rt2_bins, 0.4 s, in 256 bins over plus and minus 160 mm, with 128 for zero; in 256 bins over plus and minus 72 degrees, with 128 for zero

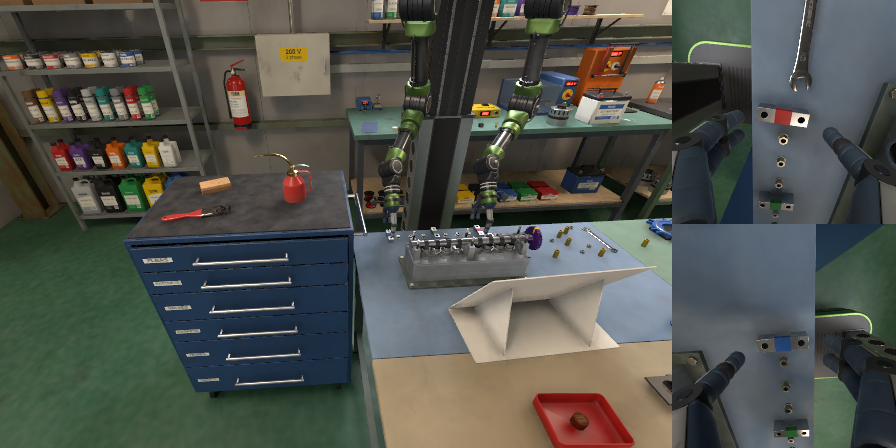R 295 -308 60, 1 0 -100, -100 -1 -1, 86, tips 0 -52 145, 12 51 147, -12 51 146. L 296 72 58, 0 0 -100, 100 0 0, 86, tips 0 52 146, 12 -51 147, -12 -51 147. Base. Camera 1370 -577 802, -83 4 -56, 6 100 -2

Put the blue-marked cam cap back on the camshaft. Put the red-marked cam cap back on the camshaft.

0 128 128 104 128 128 128 87 128 130 128 128 127 128 128 127 128 126 130 105 128 128 122 91 128 126 128 128 131 128 128 131 128 128 128 128
